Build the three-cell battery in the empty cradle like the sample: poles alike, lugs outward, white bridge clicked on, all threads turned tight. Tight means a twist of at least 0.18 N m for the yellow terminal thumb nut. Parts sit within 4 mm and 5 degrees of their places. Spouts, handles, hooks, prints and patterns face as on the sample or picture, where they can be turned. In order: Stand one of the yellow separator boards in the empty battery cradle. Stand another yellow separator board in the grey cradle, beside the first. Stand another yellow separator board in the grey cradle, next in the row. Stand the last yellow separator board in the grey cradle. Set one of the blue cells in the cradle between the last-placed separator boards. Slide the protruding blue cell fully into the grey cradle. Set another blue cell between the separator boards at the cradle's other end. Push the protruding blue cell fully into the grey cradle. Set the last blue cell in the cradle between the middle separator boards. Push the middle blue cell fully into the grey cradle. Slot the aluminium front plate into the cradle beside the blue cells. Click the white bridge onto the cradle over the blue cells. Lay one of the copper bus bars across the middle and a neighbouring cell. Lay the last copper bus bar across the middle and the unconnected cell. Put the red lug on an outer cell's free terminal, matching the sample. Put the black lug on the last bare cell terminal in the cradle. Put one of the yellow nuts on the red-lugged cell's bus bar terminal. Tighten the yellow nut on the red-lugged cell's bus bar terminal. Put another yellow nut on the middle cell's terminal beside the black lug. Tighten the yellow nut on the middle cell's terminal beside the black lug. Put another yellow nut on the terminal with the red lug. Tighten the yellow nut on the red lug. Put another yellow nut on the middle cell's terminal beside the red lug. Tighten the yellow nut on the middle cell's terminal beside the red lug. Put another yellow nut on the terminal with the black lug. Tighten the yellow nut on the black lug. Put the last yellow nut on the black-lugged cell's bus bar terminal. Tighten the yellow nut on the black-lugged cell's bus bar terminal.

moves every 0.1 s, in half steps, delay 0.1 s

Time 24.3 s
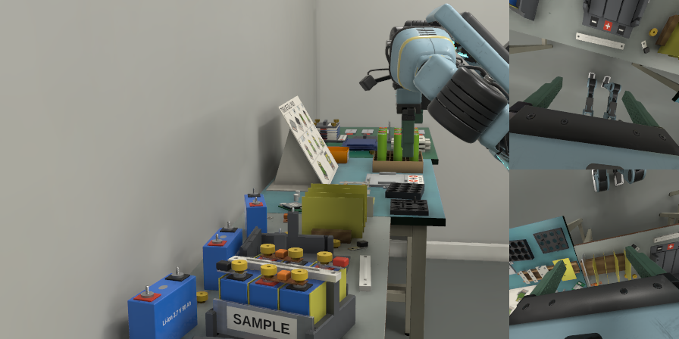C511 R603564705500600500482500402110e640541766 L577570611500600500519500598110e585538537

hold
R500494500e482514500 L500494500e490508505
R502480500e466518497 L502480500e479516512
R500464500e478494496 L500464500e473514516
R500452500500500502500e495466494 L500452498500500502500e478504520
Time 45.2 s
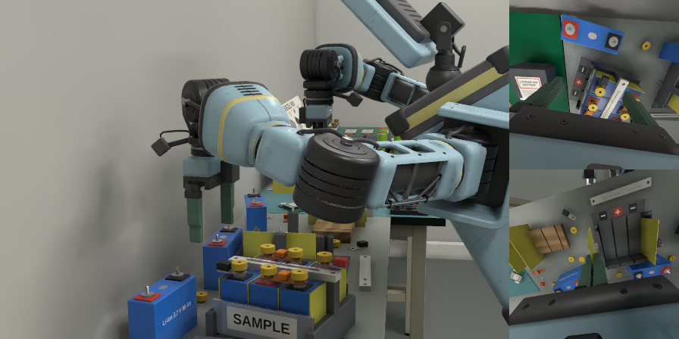C511 R534580647500600500480500402001e577539713 L481590537500600500538500593110e525555476

R458542415e440510437
R460550417e444514435
R465548425
R470542436
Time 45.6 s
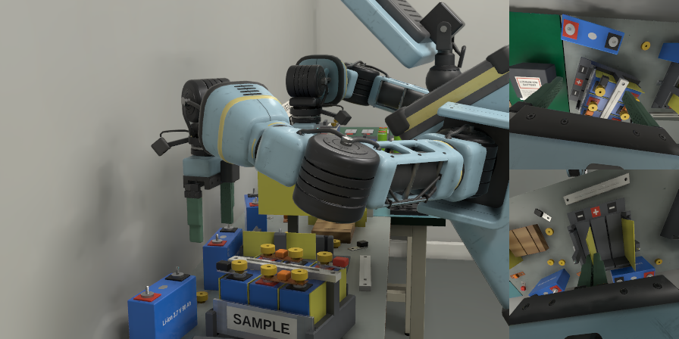C511 R525589629500600500480500402001e564540698 L481590537500600500538500593110e525555476

R478528456498498502500
R486518473
R493510487
hold
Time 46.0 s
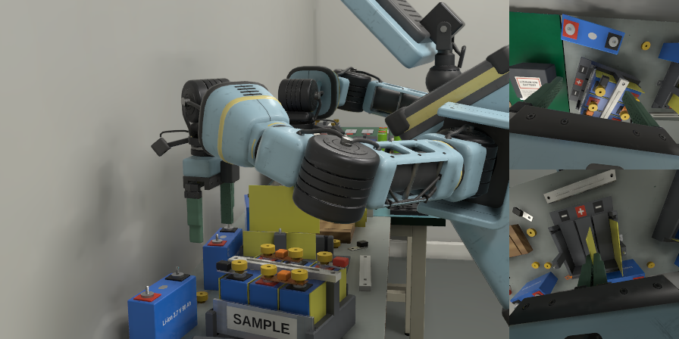C511 R521595620500600500481500402001e557543689 L481590537500600500538500593110e525555476

hold
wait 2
R502508498
R504518496
R504526496
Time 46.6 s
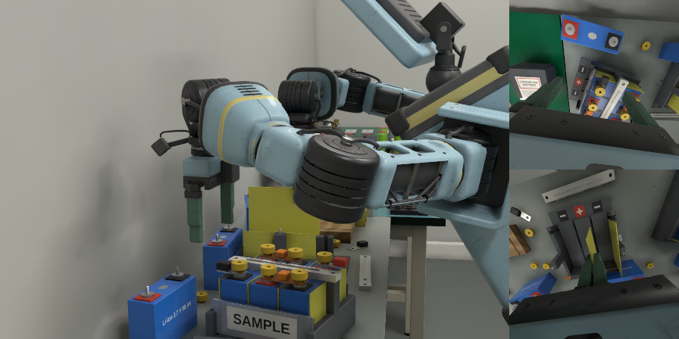C511 R521596619499600500481500402001e557544689 L481590537500600500538500593110e525555476

R502532498
R500542500
R498548500
R496550500
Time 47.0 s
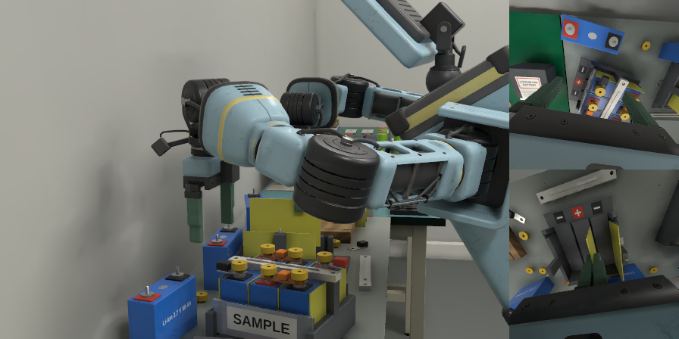C511 R522603619499600500481500402001e556548689 L481590537500600500538500593110e525555476

R496550500
R498540500
R498528500
R500520500
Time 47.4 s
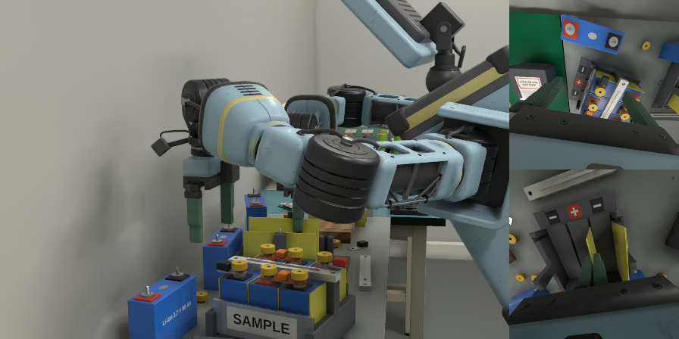C511 R521613619499600500481500402001e555553689 L481590537500600500538500593110e525555476

R500516500e500500500
R500508500
hold
hold
